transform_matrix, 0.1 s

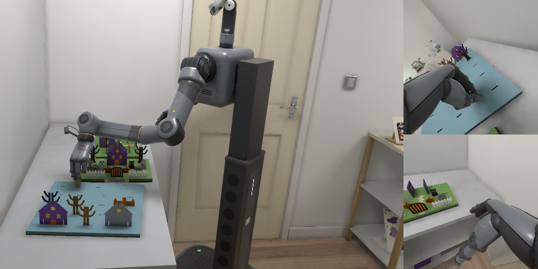R 430 -109 78, -10 52 -85, 99 2 -10, 96, tips 17 -13 122, 29 106 123, 6 107 125, -18 107 121. L 322 623 62, -1 3 -100, 54 -84 -4, 0, tips 17 -39 123, 24 -54 124, 6 -52 124, -13 -40 63. Base. Camera -810 1639 764, 47 -82 -32, -85 -52 9
right matrix: 0.036 0.994 -0.101 0.430 0.853 0.022 0.521 -0.109 0.520 -0.105 -0.848 0.078; gripper: 0.096; thumb: 0.017 -0.013 0.122; index: 0.029 0.106 0.123; middle: 0.006 0.107 0.125; ring: -0.018 0.107 0.121
left matrix: 0.840 0.543 -0.014 0.322 0.543 -0.839 0.034 0.623 0.007 -0.036 -0.999 0.062; gripper: 0.000; thumb: 0.017 -0.039 0.123; index: 0.024 -0.054 0.124; middle: 0.006 -0.052 0.124; ring: -0.013 -0.040 0.063
base: 0.000 0.000 0.000

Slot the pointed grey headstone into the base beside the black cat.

right matrix: 0.037 0.994 -0.099 0.430 0.854 0.020 0.520 -0.110 0.519 -0.104 -0.849 0.077
left matrix: 0.849 0.528 -0.014 0.338 0.528 -0.848 0.034 0.613 0.006 -0.036 -0.999 0.092; thumb: 0.021 -0.066 0.110; index: 0.023 -0.040 0.118; middle: 0.006 -0.037 0.117; ring: -0.013 -0.040 0.061
